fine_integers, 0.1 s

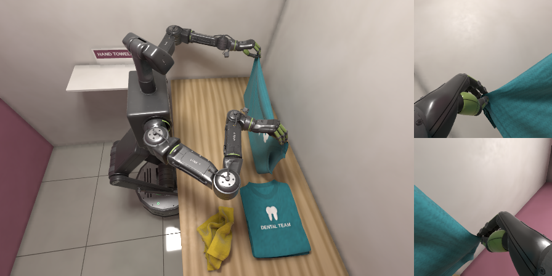R 556 -279 362, 62 -56 -55, 59 -14 80, 0, tips 10 49 122, 21 55 127, 3 54 127, -12 47 122, -27 49 109. L 651 317 358, 74 -21 -63, -59 23 -77, 0, tips 20 -49 120, 24 -62 127, 4 -52 123, -13 -52 121, -28 -53 109. Base. Camera 107 -666 1020, 16 54 -82, 98 -19 7
55626,-27868,36181,18331,11659,3127,0,1001,4887,12180,2147,5507,12694,322,5388,12673,-1234,4665,12194,-2732,4925,10935,65062,31663,35812,-14059,19925,-9003,0,2007,-4936,12032,2376,-6214,12664,414,-5151,12264,-1271,-5164,12147,-2754,-5321,10925,0,0,0

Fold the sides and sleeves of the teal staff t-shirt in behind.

55500,-27878,35996,18336,11639,3049,0,1710,6245,11621,1949,3982,12055,435,4550,12281,-1234,4659,12194,-2715,4985,10932,64946,31659,35712,-14050,19925,-9001,0,2100,-7874,10067,1910,-3379,11415,466,-4574,11953,-1272,-5158,12148,-2747,-5317,10926,-23,-22,3
